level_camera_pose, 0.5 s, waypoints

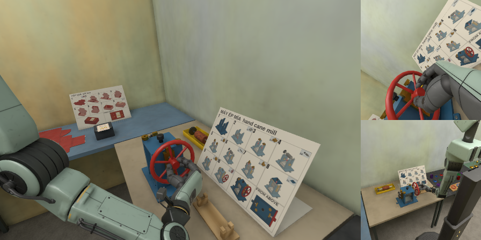R -54 397 542, -44 -3 90, 90 0 44, 22, tips 18 33 148, 30 72 150, 7 75 149, -13 51 67. Base. Camera 553, -4 38 92, 99 10 0
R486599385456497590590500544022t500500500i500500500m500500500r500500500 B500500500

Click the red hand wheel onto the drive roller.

R487599385456496590590500544006t506539484i497479491m500483492
